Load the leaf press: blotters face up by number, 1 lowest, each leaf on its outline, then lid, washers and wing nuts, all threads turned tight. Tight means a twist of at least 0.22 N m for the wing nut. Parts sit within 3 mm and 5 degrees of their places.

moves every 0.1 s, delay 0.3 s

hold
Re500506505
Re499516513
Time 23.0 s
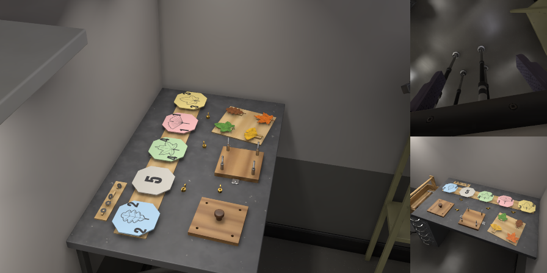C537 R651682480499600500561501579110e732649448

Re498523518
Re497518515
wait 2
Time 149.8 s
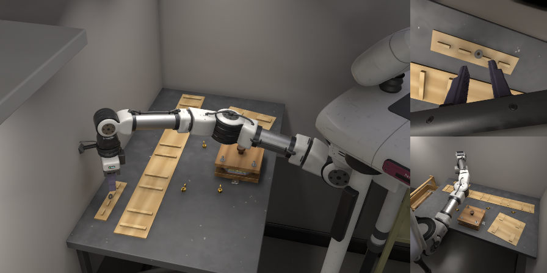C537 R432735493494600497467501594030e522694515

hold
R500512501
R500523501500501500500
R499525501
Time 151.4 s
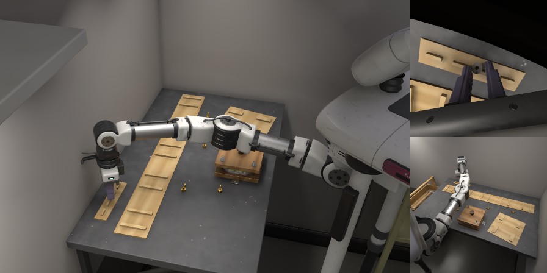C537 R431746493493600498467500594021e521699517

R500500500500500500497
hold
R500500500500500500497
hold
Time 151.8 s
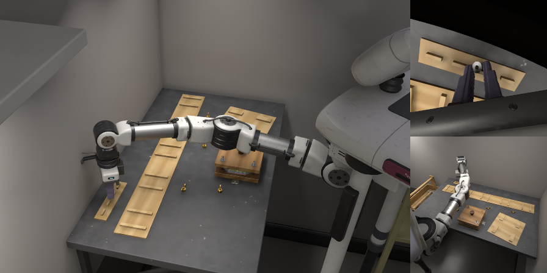C537 R431746493493600498467500594015e521699517

R500500500500500500497
hold
R500499500500501500526
R499497499500504500500
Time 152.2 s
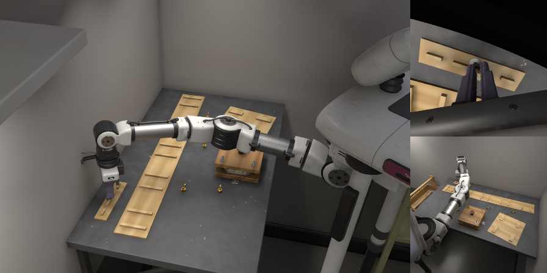C537 R431746493493600498467500594008e521699517

R498494499500509501500
R497491499500517502500
R496489499500524502500
R495489498500526502500e501492494
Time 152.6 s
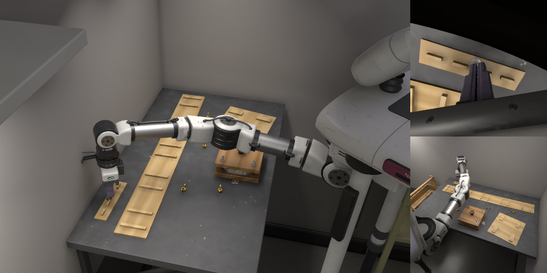C537 R430745493493600498469500595007e521699517

R495489498500526502500e500490492
R496492499500520502500
R497495499500513501500
R499498500500507501500
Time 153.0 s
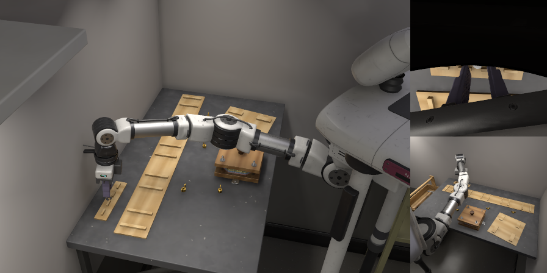C537 R429741492490599500500500600026e521697515

R500499500
hold
hold
R500508500
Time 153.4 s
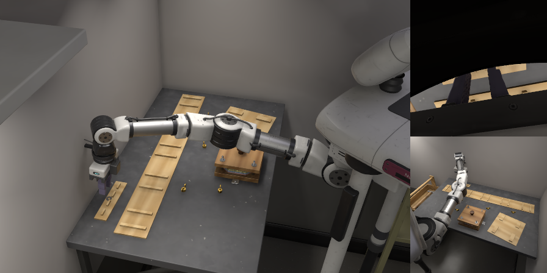C537 R427738492488599503522500597026e521695513

R500516501
R499520502
R499516501
R500510501
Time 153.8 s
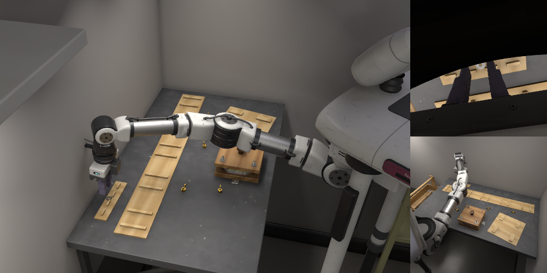C537 R428739492488599503522500597026e521695514

hold
R500500500
hold
hold
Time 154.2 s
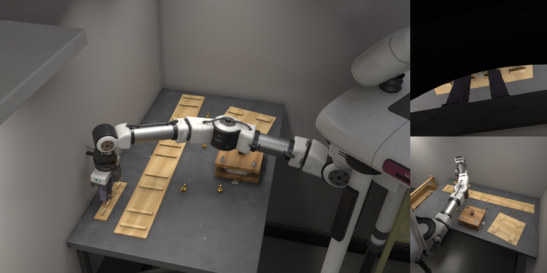C537 R427746492488599503522500597026e521699516

R500502500
R500505500
R500506500
R500505500
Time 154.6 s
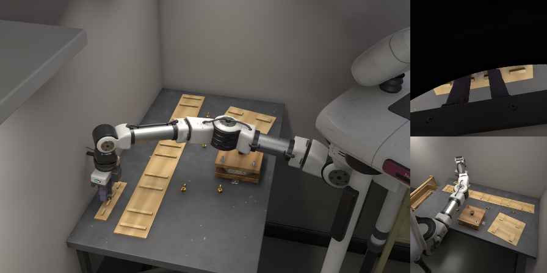C537 R427746492488599503522500597026e521699516

hold
R500500500
hold
hold
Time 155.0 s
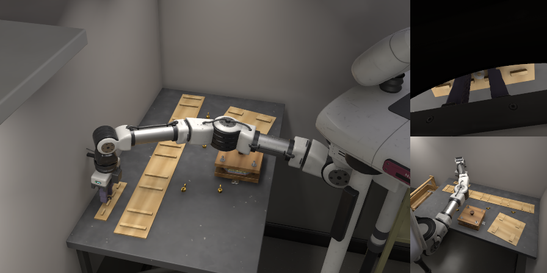C537 R427748492487599503522500598026e521700516

hold
hold
hold
R500500500500500500488
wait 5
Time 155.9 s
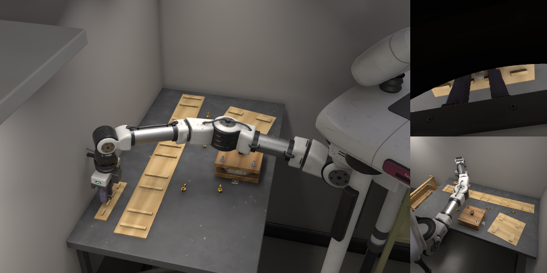C537 R427748492488599503522500597026e521700516

hold
hold
R500489500
R501476500
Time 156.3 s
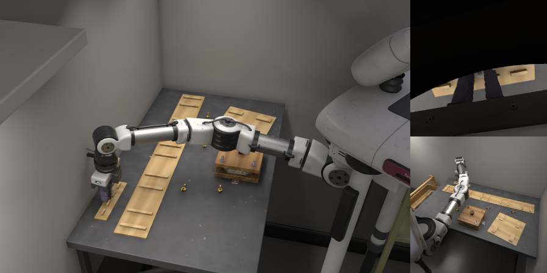C537 R427748492488599503522500597016e521700516

R503460501
R504452503
R508455505
R514467508
